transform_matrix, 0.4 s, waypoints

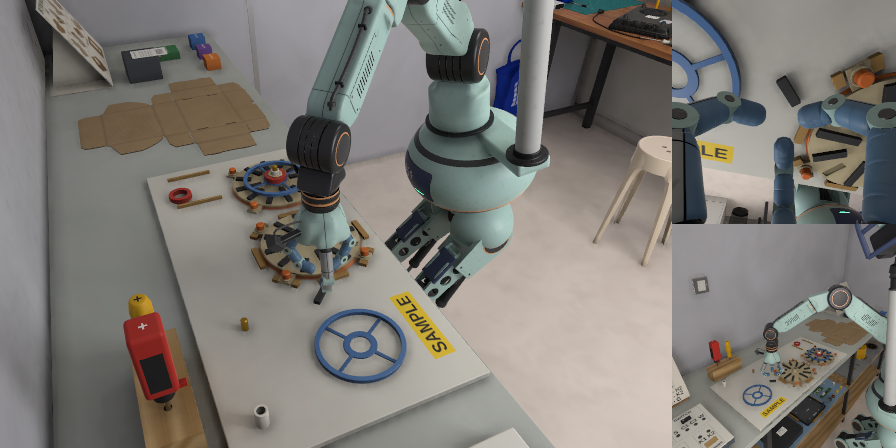R 416 400 68, 0 1 -100, -14 -99 -1, 29, tips 0 -25 132, 18 10 131, -18 11 131. Base. Camera 603 1040 678, -25 -76 -60, -95 32 0
matrix: 0.990 -0.142 0.002 0.416 -0.142 -0.990 0.007 0.400 0.001 -0.008 -1.000 0.068; gripper: 0.029; thumb: 0.000 -0.025 0.132; index: 0.018 0.010 0.131; middle: -0.018 0.011 0.131
base: 0.000 0.000 0.000

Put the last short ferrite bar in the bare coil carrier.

matrix: 0.990 -0.143 0.000 0.416 -0.143 -0.990 0.006 0.400 -0.001 -0.005 -1.000 0.064; gripper: 0.030; thumb: 0.000 -0.023 0.133; index: 0.020 0.012 0.133; middle: -0.020 0.012 0.133
base: 0.001 0.001 0.000
